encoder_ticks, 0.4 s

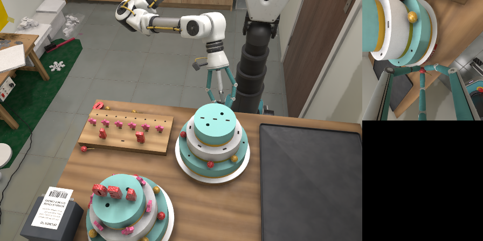R joints 26 55 -44 143 -143 77 57, 397 -78 881, 51 31 -80, -82 -10 -56, 13, tips 0 -13 198, 11 5 198, -12 6 198. Torso joints 372. Base. Camera 1039 -29 1638, -58 -20 -79, -27 96 -4
2348,2672,1549,3673,423,2929,2691,13,0,-13,198,11,5,198,-12,6,198,372,0,0,2048

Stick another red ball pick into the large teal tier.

2301,2686,1573,3687,392,2861,2646,0,0,-7,196,1,1,195,-2,1,195,372,0,0,2048
